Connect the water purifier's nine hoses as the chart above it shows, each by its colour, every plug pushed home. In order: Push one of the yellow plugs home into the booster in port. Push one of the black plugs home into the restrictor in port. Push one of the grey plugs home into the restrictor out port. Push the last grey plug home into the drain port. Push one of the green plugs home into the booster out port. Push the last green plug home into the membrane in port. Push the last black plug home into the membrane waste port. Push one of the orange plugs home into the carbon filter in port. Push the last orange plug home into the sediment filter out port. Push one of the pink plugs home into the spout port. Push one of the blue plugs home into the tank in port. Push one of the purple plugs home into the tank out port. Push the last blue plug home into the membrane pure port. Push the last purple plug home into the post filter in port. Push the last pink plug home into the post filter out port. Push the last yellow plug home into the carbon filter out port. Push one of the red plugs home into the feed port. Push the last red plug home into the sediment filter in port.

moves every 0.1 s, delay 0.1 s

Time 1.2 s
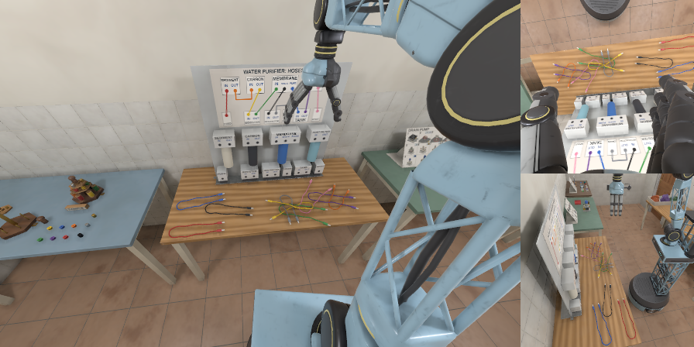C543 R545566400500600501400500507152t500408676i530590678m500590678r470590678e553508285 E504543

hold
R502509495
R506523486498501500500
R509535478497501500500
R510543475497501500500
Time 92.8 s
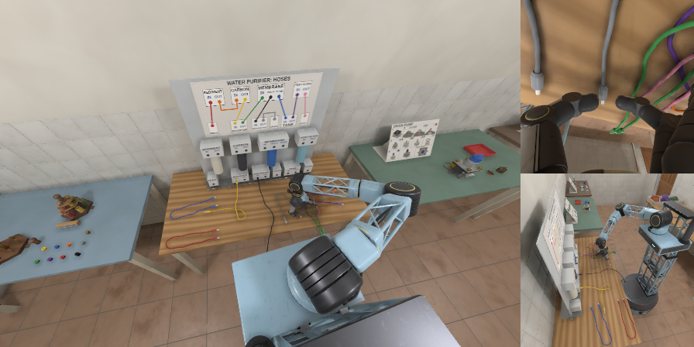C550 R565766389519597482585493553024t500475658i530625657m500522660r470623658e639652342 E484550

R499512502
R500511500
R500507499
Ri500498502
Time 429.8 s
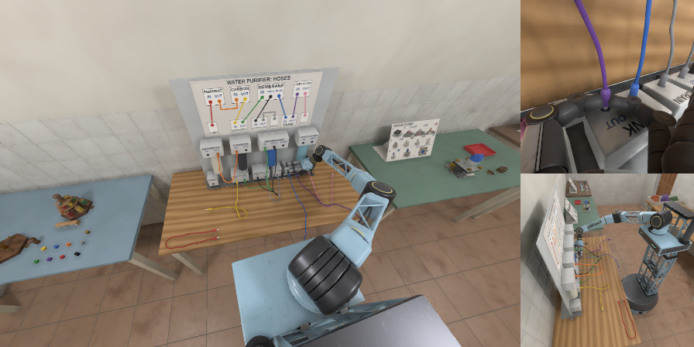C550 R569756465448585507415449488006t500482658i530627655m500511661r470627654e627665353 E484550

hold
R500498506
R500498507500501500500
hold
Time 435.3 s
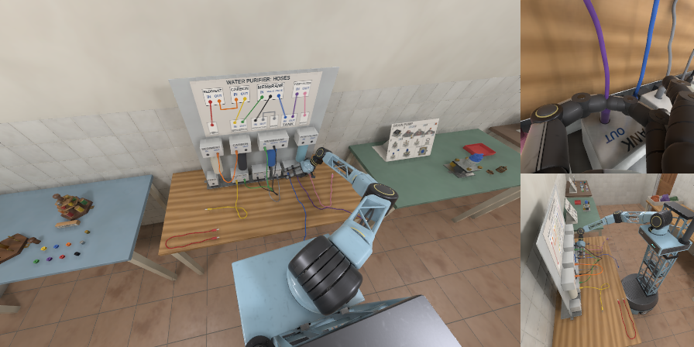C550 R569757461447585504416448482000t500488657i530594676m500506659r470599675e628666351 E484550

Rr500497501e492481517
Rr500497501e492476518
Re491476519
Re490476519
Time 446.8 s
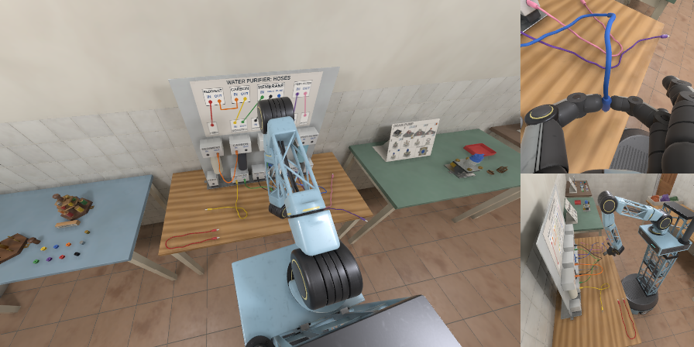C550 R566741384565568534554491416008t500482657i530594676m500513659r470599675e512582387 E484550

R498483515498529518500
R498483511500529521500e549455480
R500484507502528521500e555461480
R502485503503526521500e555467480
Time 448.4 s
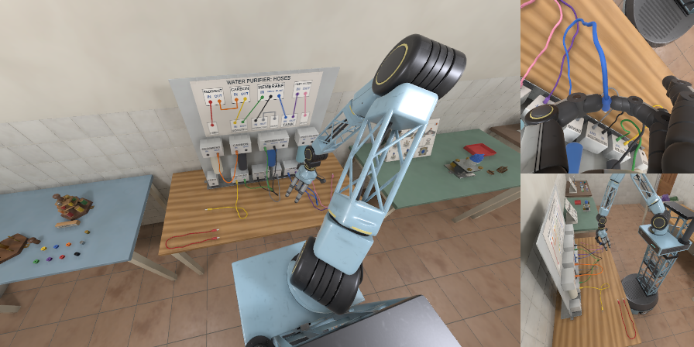C550 R559707401491600501432495427008t500482657i530594676m500513659r470599675e581537349 E484550

R486468532495517516500
R484468539494519518500
R482470545494521519500
R480472549495521519500
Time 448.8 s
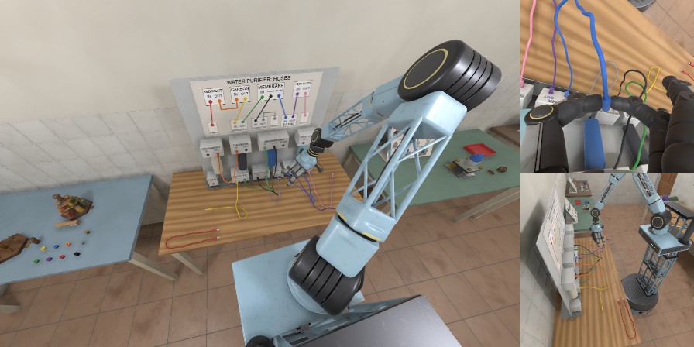C550 R553693415470595501418475448008t500482657i530594676m500513659r470599675e595540343 E484550

R479476550496519519500
R480482549497517517500
R483489546498514514500
R488498537500509508500
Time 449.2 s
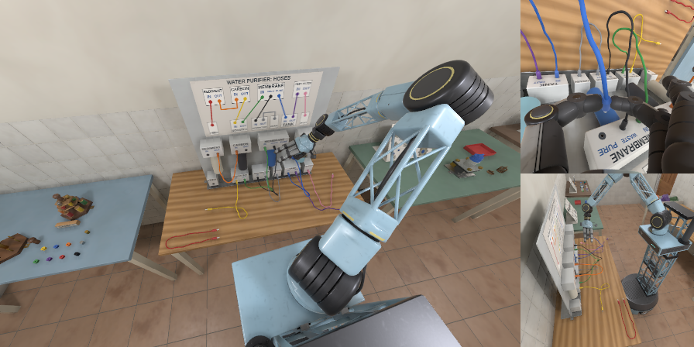C550 R544681438448585508417451474008t500482657i530594676m500513659r470599675e604550346 E484550

R492504526500504504500
R495504513
hold
hold
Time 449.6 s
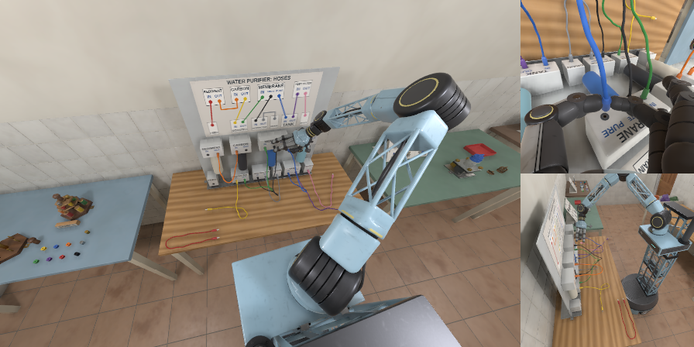C550 R541681450442581512419444482008t500482657i530594676m500513659r470599675e605557352 E484550

hold
hold
hold
hold
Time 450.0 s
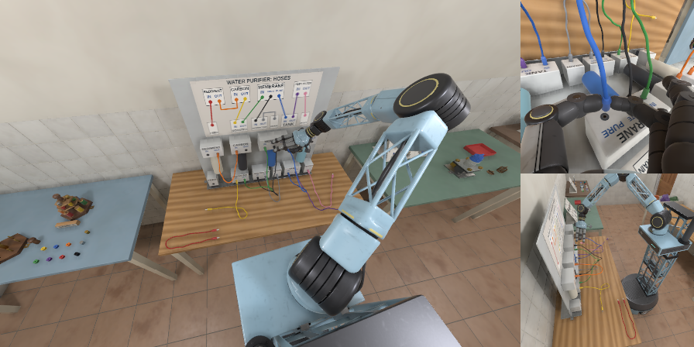C550 R540681450442580512419444482008t500482657i530594676m500513659r470599675e605557352 E484550

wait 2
Ri500510495m500474482r500513492
Ri500517491r500516490
Ri500517491r500516490
Ri500516490r500515488
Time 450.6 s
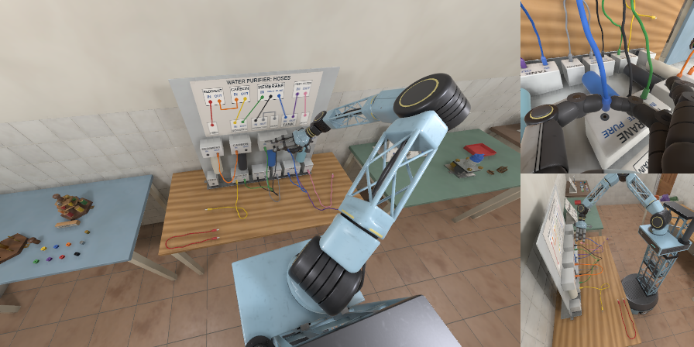C550 R540681450442580512419444482008t500482657i530602672m500513659r470608670e605557352 E484550

Ri500514489r500512490
Ri500513490r500506495
Ri500509492r500506495
Ri500505496r500506495
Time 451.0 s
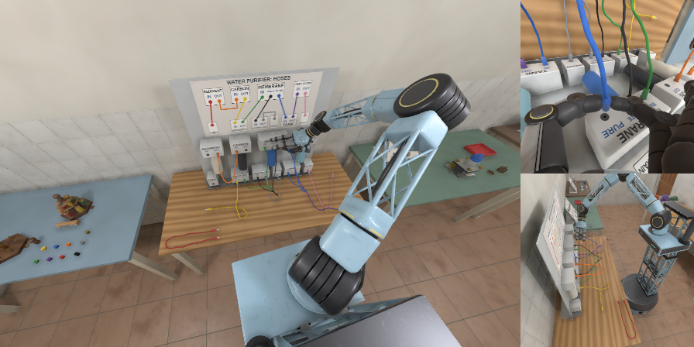C550 R540681450442580512419444482008t500482657i530621660m500513659r470621661e605557352 E484550

hold
hold
hold
hold
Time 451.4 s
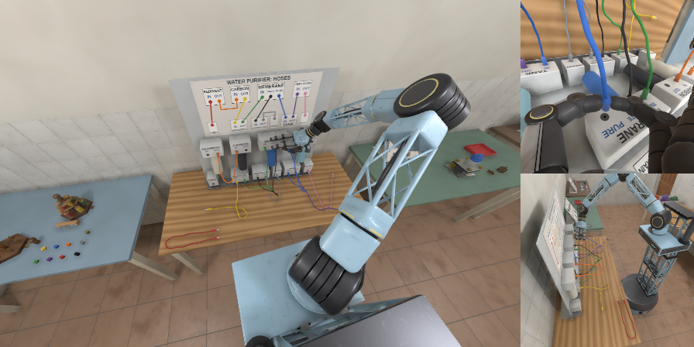C550 R540681450442580512419444482008t500482657i530626655m500513659r470626656e605557352 E484550

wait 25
R498501502503502501500
R496503504505505501500
R496504505506507501500
R494504505507508502500
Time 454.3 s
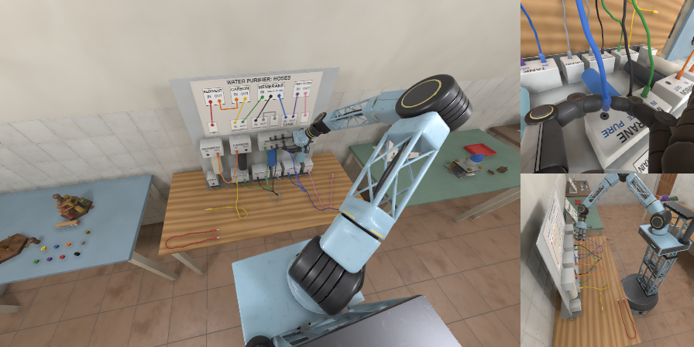C550 R539682451442579517419444482008t500482657i530626656m500513659r470626655e607558351 E484550

R494503505507507502500
R496502504506506501500
R498501502
R499500501502501500500
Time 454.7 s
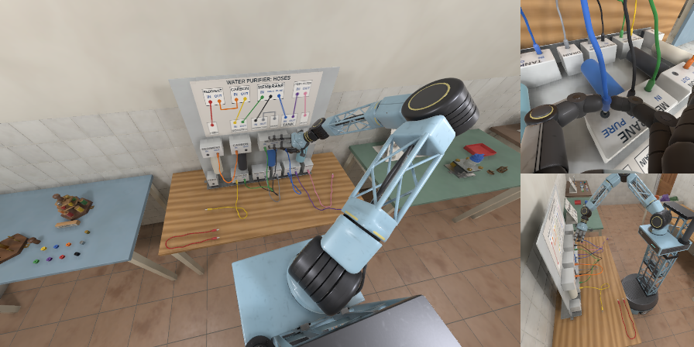C550 R538683453442576529418444485008t500482657i530626656m500513659r470626655e610559349 E484550

hold
hold
hold
hold
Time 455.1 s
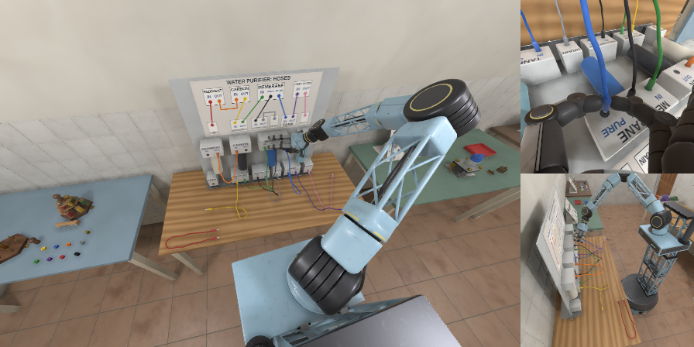C550 R537683454443576532418444485008t500482657i530626656m500513659r470626655e611559349 E484550

hold
hold
R500500501500501501500
R499500502500502501500
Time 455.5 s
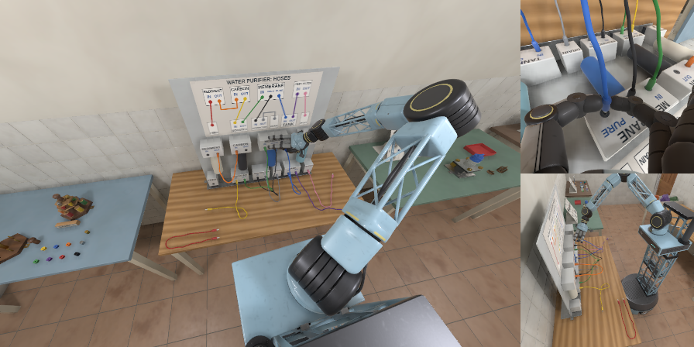C550 R537683454443576532418444485008t500482657i530626656m500513659r470626655e611559349 E484550

R500500502500503500500
R499500502
R498500503500501500500
R498501505
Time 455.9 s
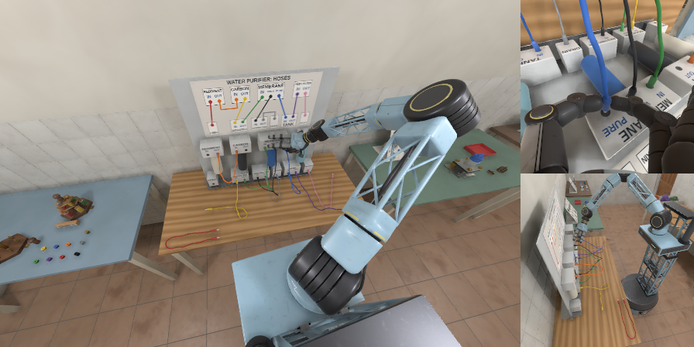C550 R537683455443575534418444488008t500482657i530626656m500513659r470626655e611559349 E484550

R498502505
R497502504
R498501504
R499500504
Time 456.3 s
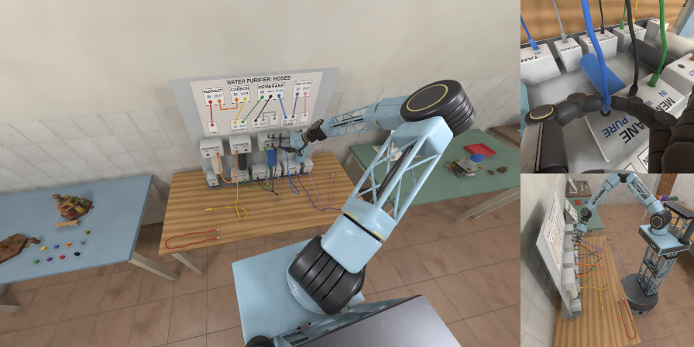C550 R536684457443575534418444488008t500482657i530626656m500513659r470626655e610560350 E484550

R499500505
R499500505
R499500505
hold
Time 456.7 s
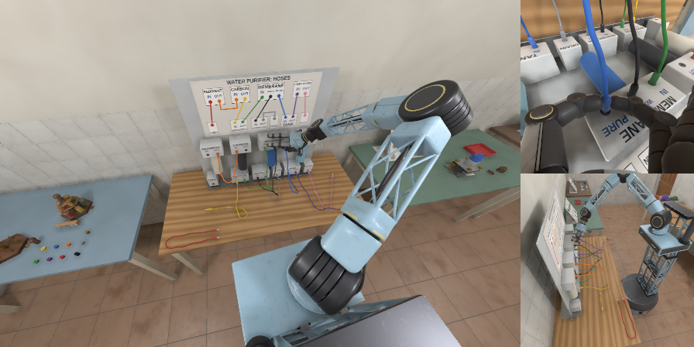C550 R536684458443575534418444488008t500482657i530626656m500513659r470626655e610561351 E484550

hold
hold
R500500501500500500500
hold
R499500503
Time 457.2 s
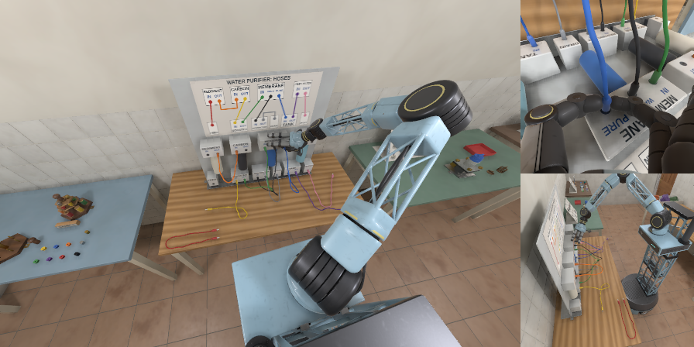C550 R536684459443575534418444488008t500482657i530626656m500513659r470626655e610561351 E484550

R498500507
R498500510
R497500513e492501508
R497500513
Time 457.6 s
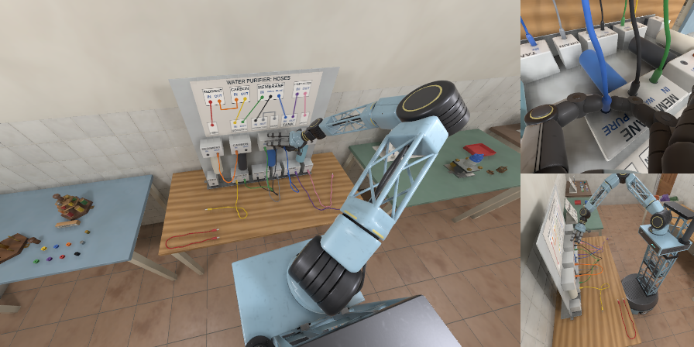C550 R536684460443575534418444488007t500482656i530626656m500513658r470626655e609561353 E484550

R497500511
R499499509
hold
hold
R499499506t500510495m500483491
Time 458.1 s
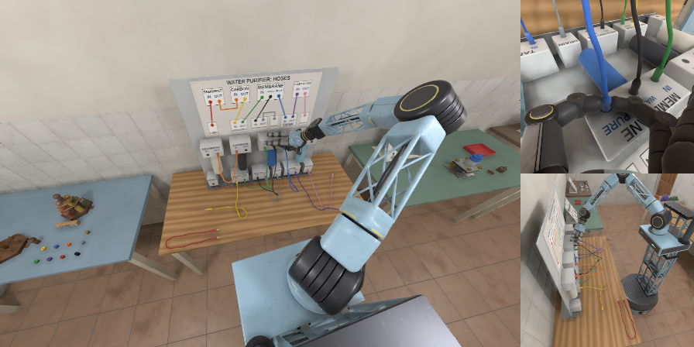C550 R536684461443575535418443488007t500482656i530626656m500513658r470626655e608562354 E484550

R499499503t500502499m500496499
R500500500t500499500m500499500
R500500498m500500499
R500500498t500500499m500500499
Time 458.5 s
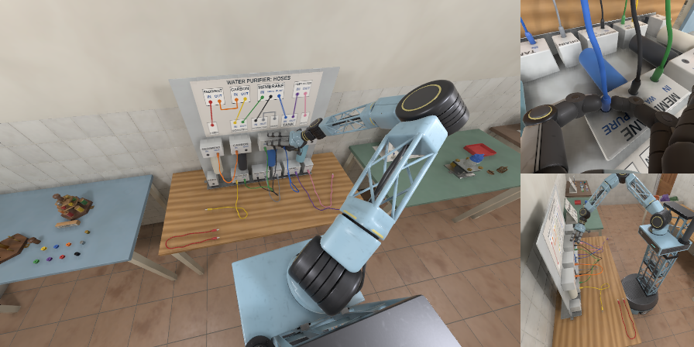C550 R536684460443575535418444488011t500480657i530626656m500514659r470626655e609561352 E484550

R499500498t500500499m500500499
Rt500496500m500503500
Rt500494501m500508501r500499501
Rt500493501i500499501m500508501
Rt500496501m500505501
